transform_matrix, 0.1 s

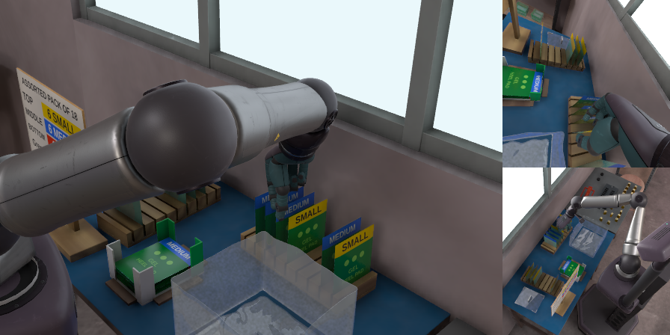R 519 32 156, -9 -12 -99, 33 93 -14, 15, tips 15 25 124, 15 68 126, 7 43 74, -10 41 66, -22 39 59. Base. Camera 51 -711 707, 43 77 -48, 87 -49 1
matrix: -0.941 0.326 -0.086 0.519 0.335 0.935 -0.119 0.032 0.042 -0.141 -0.989 0.156; gripper: 0.015; thumb: 0.015 0.025 0.124; index: 0.015 0.068 0.126; middle: 0.007 0.043 0.074; ring: -0.010 0.041 0.066; little: -0.022 0.039 0.059
base: 0.000 0.000 0.000

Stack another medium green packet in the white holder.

matrix: -0.993 0.109 -0.040 0.548 0.113 0.989 -0.092 -0.001 0.029 -0.096 -0.995 0.161; ring: -0.010 0.040 0.065; little: -0.021 0.039 0.059
